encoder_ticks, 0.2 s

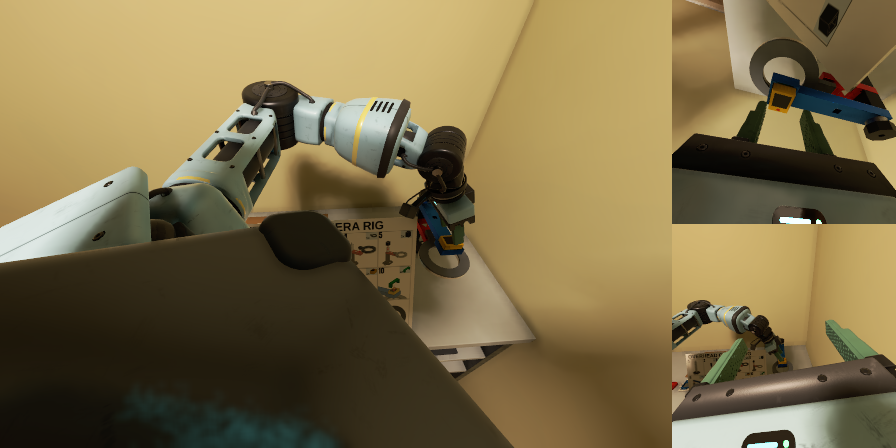R joints 87 33 -22 137 -111 69 22, 380 -63 1371, 52 85 -7, 84 -50 20, 110. L joints 121 54 -106 110 -97 61 -147, 531 233 1037, 38 -19 -91, 44 90 0, 48. Torso joints 474. Base. Head 57 43. Camera 111 69 1400, 39 61 -69, 84 -54 0
3039,2428,1795,3611,788,2835,2300,110,3427,2663,845,3302,946,2747,372,48,474,0,0,2048,2701,2541

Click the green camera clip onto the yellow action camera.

3039,2428,1794,3611,788,2835,2300,110,3448,2679,860,3265,1003,2805,424,81,474,0,0,2048,2700,2540
